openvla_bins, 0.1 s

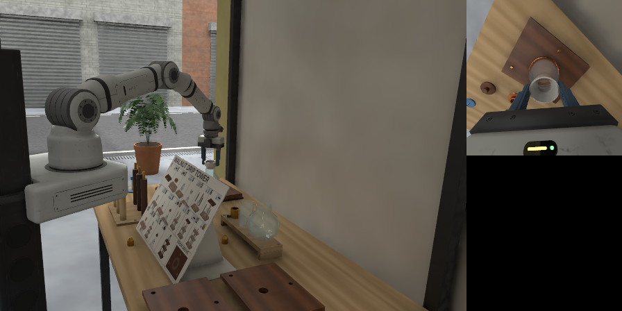R -103 32 1748, -3 98 22, 94 10 -34, 57. Base. Camera 1293, 3 -97 -22

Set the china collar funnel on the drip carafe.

128 130 128 128 128 128 116 128 128 128
